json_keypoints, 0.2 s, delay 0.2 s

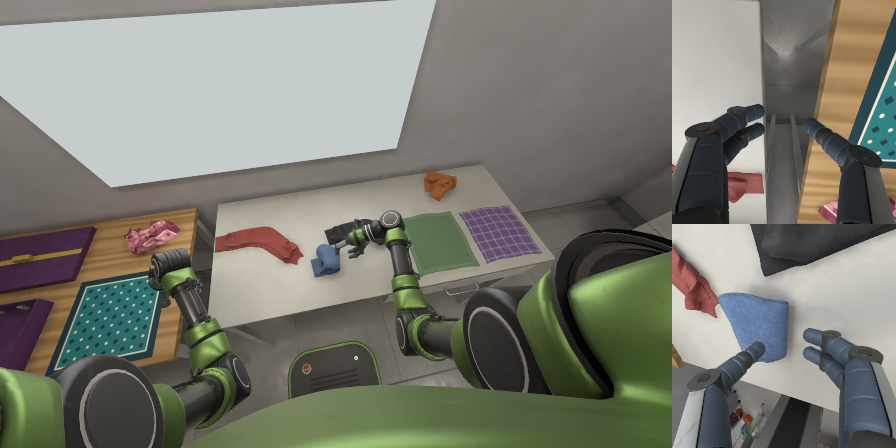R 490 -123 867, 1 43 -90, -3 -90 -43, 42, tips 0 -30 146, 12 29 146, -12 29 147. L 439 455 883, 0 0 -100, 3 100 0, 42, tips 0 30 145, 12 -29 147, -12 -29 147. Base. Head -11 57. Camera 102 -13 1701, 53 -10 -84, -19 -98 0
{"right": {"points": [488.7, -174.0, 975.4, 491.1, -94.7, 880.2, 489.1, -150.4, 853.8], "thumb": [0.0, -29.8, 145.6], "index": [11.5, 29.1, 146.4], "middle": [-11.5, 28.7, 147.2]}, "left": {"points": [439.1, 454.6, 1002.5, 440.4, 485.9, 882.6, 438.4, 423.8, 882.4], "thumb": [0.0, 30.3, 145.3], "index": [11.5, -29.3, 146.5], "middle": [-11.5, -28.8, 146.6]}, "base": [0.0, 0.0, 0.000], "head": [-0.188, 0.996]}

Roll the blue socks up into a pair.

{"right": {"points": [484.8, -193.9, 936.9, 491.5, -98.6, 858.0, 487.9, -148.4, 821.7], "thumb": [0.0, -30.5, 144.9], "index": [11.5, 29.5, 146.4], "middle": [-11.5, 28.7, 146.1]}, "left": {"points": [439.3, 454.7, 1002.4, 440.5, 486.2, 882.5, 438.4, 423.9, 882.3], "thumb": [0.0, 30.3, 145.2], "index": [11.5, -29.5, 146.6], "middle": [-11.5, -28.6, 146.6]}, "base": [0.1, 0.0, 0.000]}
